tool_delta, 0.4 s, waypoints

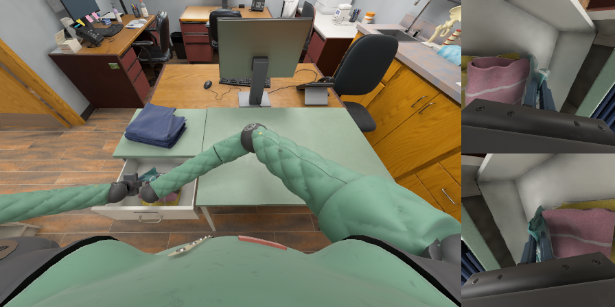R -340 803 386, -1 75 67, 0 67 -75, 9. L -500 803 387, -1 75 67, -1 -67 75, 7. Base. Head 0 54. Camera 1514, 1 82 58, 100 -1 0

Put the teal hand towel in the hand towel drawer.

R500526492485500500496 L500472492515500500497 B500500500
